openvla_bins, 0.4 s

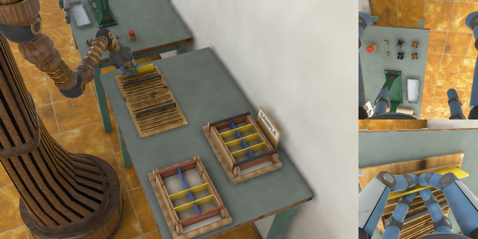R -261 -273 2145, 39 48 79, 86 12 -50, 9, tips 0 -14 178, 13 -1 179, -1 15 179, -15 1 178. L -543 -599 2113, 7 64 77, -35 74 -58, 195, tips 0 110 179, 110 0 179, 0 -110 179, -110 0 179. Base. Camera 1487, 0 -66 -76

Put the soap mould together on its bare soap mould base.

128 123 121 128 128 128 0 128 132 125 122 128 124 128 122 124 135 128 124 128 128 128 128 128 128 255 128 128 128 128 128 128 128 128 128 128 128 128 128 128 128
